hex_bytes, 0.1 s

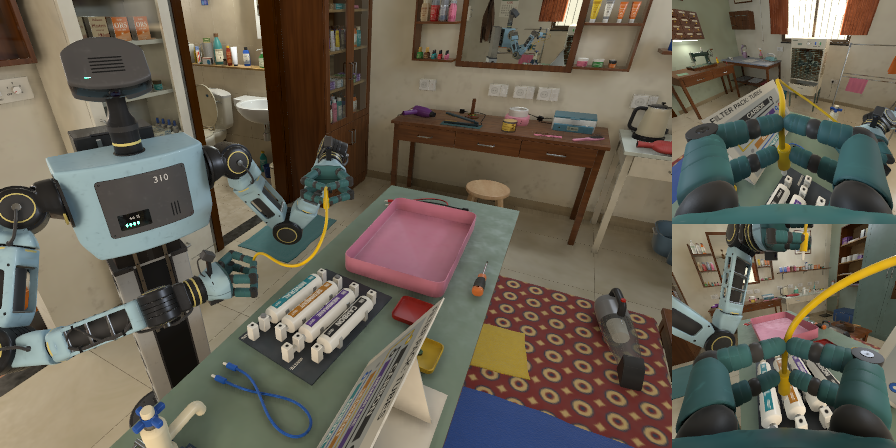R -184 519 734, 77 1 63, 63 10 -77, 0, tips 19 -6 109, 19 9 109, -19 12 109, -19 -11 109. L -27 371 779, -6 16 -99, -100 0 6, 0, tips 19 7 109, 19 -8 108, -19 -12 109, -19 12 108. Base. Camera 764, 0 49 87, 100 1 0

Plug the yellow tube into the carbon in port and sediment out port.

7F281287B83B8067F4FFF80080080080080080080080080080080080070373F7D38368167FEFFF800800800800800800800800800800800800800800800
